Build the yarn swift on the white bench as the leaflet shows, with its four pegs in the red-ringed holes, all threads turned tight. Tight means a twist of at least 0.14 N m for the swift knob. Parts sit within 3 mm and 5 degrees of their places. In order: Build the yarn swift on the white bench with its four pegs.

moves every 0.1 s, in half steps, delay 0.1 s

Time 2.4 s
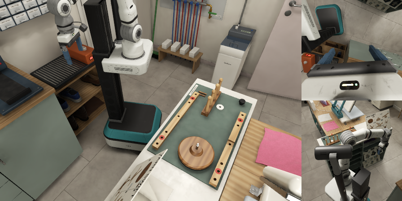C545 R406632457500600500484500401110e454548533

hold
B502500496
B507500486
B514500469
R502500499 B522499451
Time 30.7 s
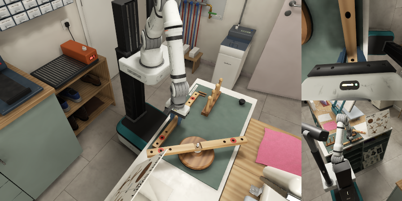C545 R528703411500600500418500557029e513568465

R502408495500496500500
R505396485500492500500
R513396472500484500500
R518408459502476499500
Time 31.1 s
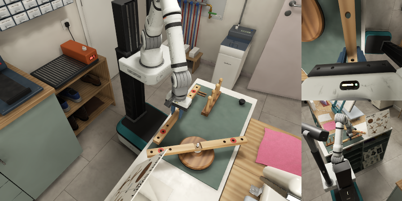C545 R529686410500600500416500554029e511561473

R524428446502472499500
R527448432500470500500
R531468420500466500500
R533484408500464500500
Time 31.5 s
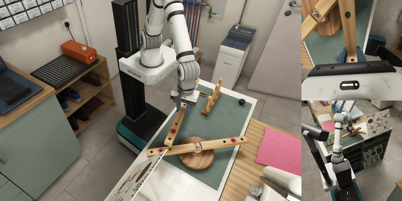C545 R534669397500600500406500534029e513563471

R535502401500462500500
R534514399497462499500
R532524400497464499500
R529528403497466499500
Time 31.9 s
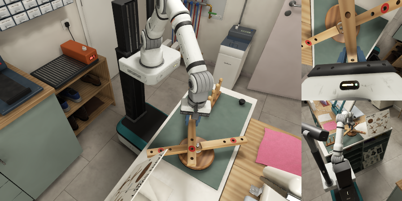C545 R541670379500600501400499510029e516572460

R523532414498472501500
R517534432498478501500
R511534457499486498500
R506532476499492498500
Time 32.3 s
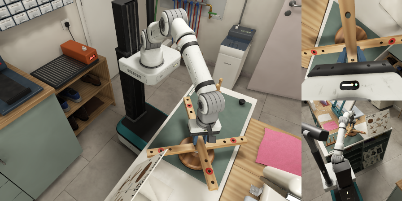C545 R547676362499600500401499489029e521589446

R500524489
R499516498
R500510500500500500500
hold
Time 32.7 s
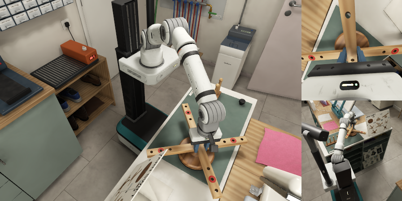C545 R547682358500600500401500485029e521594443

R500500500
hold
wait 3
R501500502
R501504504500498500500
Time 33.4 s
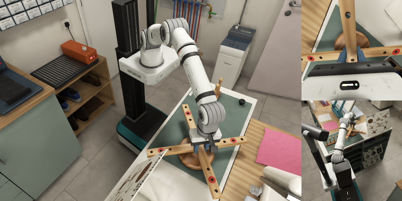C545 R547683358500600500401500485029e522595443

R503506503
R503508503
R501508502
R498510501
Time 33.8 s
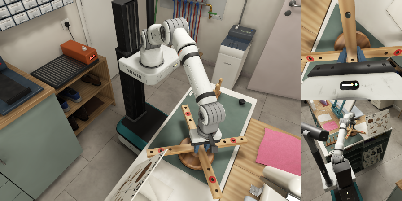C545 R548684359500600500401500484029e522595443

R498510501
R501510502
R501508502
R500510500
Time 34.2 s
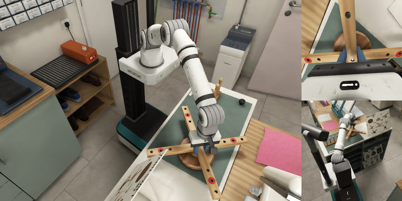C545 R548687359500600500401500484029e522596442

R498510501
R498512501
R500500500
hold
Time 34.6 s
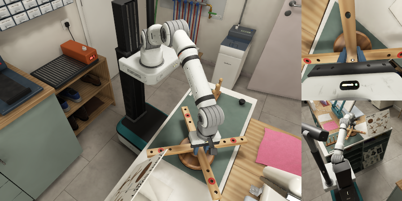C545 R548687359500600500401500484029e522596442

hold
hold
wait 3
R498500501
R498502501
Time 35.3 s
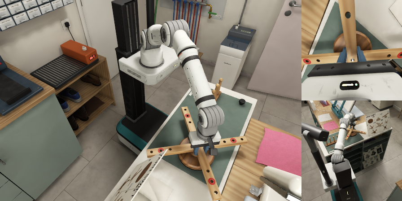C545 R548688359500600500401500484029e522596442

R498506501
R499508503
R499508503
R499506503
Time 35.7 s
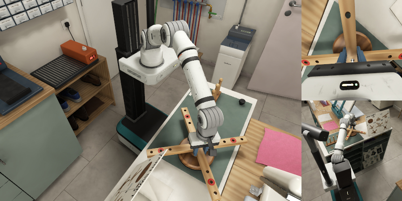C545 R548689359500600499401500484029e522597442

hold
hold
R501500502
hold
R501500502500500500513
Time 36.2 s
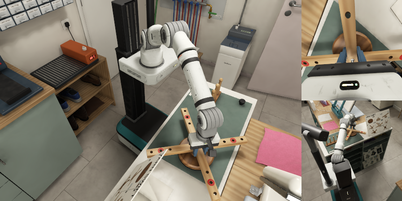C545 R548690359500600500401500484029e522597441

hold
hold
hold
hold
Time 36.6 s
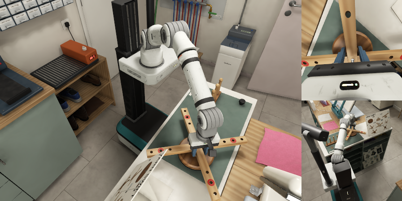C545 R548690359500600500401500484042e522597441

R500480500500496500500
R503454501500492500500
R512434508500486500500
R524430519500482500500
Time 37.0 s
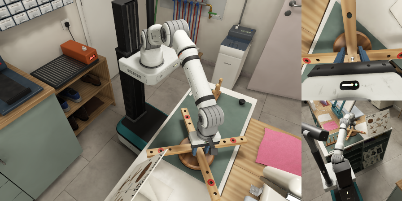C545 R548686359500600500402500481042e522595442

R545440534500476500500
R562454549500470500500
R572470560500466500500
R574486566503464501500
